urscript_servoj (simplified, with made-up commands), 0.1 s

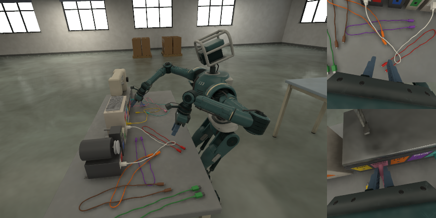R joints 104 44 -120 93 -117 47 64, 624 -248 54, 62 0 -79, 0 -100 0, 12. L joints 70 97 -50 130 -85 84 25, 359 370 169, 37 -6 -93, -18 -98 0, 33. Torso joints 343. Base. Camera 479 1109 672, -8 -89 -45, -99 11 -3
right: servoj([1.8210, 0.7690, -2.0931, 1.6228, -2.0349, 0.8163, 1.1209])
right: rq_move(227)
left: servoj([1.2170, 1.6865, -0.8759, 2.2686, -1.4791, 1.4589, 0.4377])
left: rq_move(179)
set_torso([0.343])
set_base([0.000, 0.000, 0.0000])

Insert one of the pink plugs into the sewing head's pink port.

right: servoj([1.8203, 0.7664, -2.0920, 1.6258, -2.0379, 0.8195, 1.1272])
right: rq_move(188)
set_base([0.000, 0.000, 0.0002])
